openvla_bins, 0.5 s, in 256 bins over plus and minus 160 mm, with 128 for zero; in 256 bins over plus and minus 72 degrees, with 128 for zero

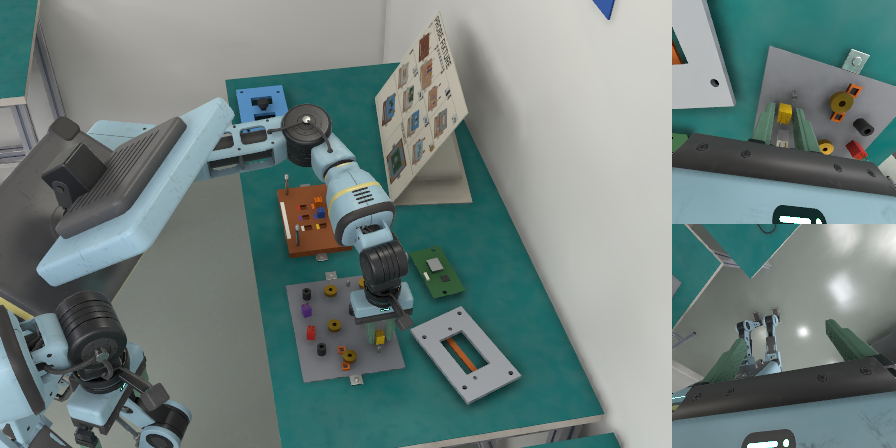R -291 274 1135, 0 72 70, -29 67 -68, 110. L 86 219 1654, 0 71 70, -97 16 -16, 26. Base. Camera 1337, 0 -72 -70

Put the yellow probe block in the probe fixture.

128 128 128 128 128 128 255 128 124 124 128 128 128 0 128 128 128
